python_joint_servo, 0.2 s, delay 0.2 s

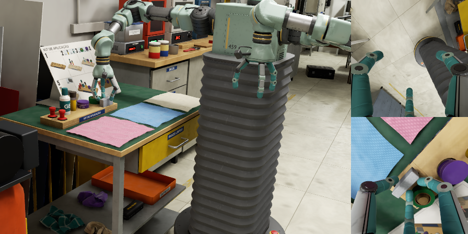R joints 56 96 -84 104 -109 71 -117, 286 -561 867, 1 7 -100, 24 -97 -6, 37, tips 0 -35 147, 23 14 146, -15 9 146. L joints 95 42 -82 120 -122 121 -53, 417 176 1065, 0 0 -100, 0 -100 0, 124, tips 0 70 147, 60 -35 147, -60 -35 147. Torso joints 404. Base. Camera 1721 597 1382, -83 -46 -31, -50 87 6
right.servo_j([0.971, 1.680, -1.464, 1.814, -1.900, 1.239, -2.037])
right.gripper.move(0.037)
right.move_thumb(0.000, -0.035, 0.147)
right.move_index(0.023, 0.014, 0.146)
right.move_middle(-0.015, 0.009, 0.146)
left.servo_j([1.663, 0.737, -1.432, 2.089, -2.137, 2.115, -0.928])
left.gripper.move(0.124)
left.move_thumb(0.000, 0.070, 0.147)
left.move_index(0.060, -0.035, 0.147)
left.move_middle(-0.060, -0.035, 0.147)
torso.move(0.404)
base.move(0.000, 0.000, 0.000)

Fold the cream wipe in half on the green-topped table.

right.servo_j([0.996, 1.725, -1.381, 1.846, -1.908, 1.365, -2.065])
right.gripper.move(0.039)
right.move_thumb(0.000, -0.034, 0.147)
right.move_index(0.025, 0.015, 0.147)
left.servo_j([1.660, 0.730, -1.430, 2.086, -2.140, 2.118, -0.908])
left.gripper.move(0.097)
left.move_thumb(0.000, 0.060, 0.147)
left.move_index(0.045, -0.026, 0.147)
left.move_middle(-0.045, -0.026, 0.147)
